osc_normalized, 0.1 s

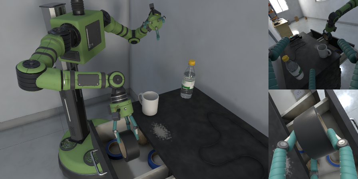R 482 -432 233, 35 -35 -87, -71 -70 0, 67. L 451 94 507, 25 -96 -11, -94 -26 21, 102. Camera 668 -919 793, -27 80 -55, 95 32 0

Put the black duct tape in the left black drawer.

[0.002, -0.002, -0.121, 0.000, 0.000, 0.000, -0.08, 0.000, 0.000, 0.000, 0.000, 0.000, 0.000, -1.00]
